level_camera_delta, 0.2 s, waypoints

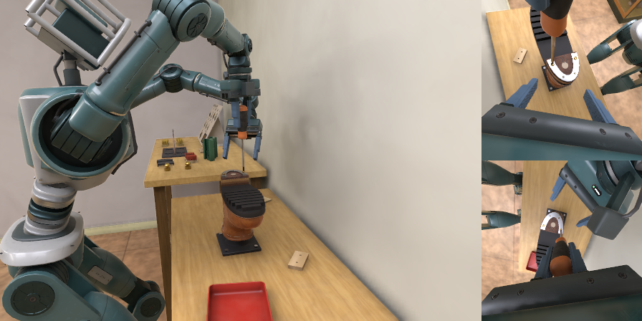R 0 103 907, 1 100 1, 77 -2 63, 27. L -9 214 974, -17 82 -55, -95 0 30, 90. Base. Camera 469, -1 23 97, 100 3 0

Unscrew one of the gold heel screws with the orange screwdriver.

R500503499500479500473 L500500500 B500500500
